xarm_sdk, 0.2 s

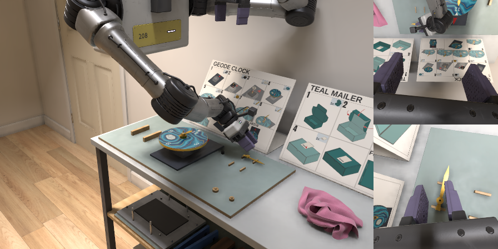R 367 180 73, 66 27 -70, 38 -93 -1, 29. L 275 145 503, 1 -5 -100, -98 18 -2, 94. Base. Camera 1006 -779 670, -64 64 -42, 70 71 1
right.set_servo_cartesian([366.9, 180.3, 73.4, -179.3, -45.6, 21.5])
right.set_gripper_position(260)
left.set_servo_cartesian([275.3, 144.6, 502.7, -178.7, -2.8, -100.6])
left.set_gripper_position(850)
base.move(0.0, 0.0, 0.0)

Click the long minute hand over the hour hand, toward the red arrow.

right.set_servo_cartesian([367.3, 179.9, 61.9, -179.3, -45.7, 21.6])
base.move(-0.1, 0.0, 0.0)
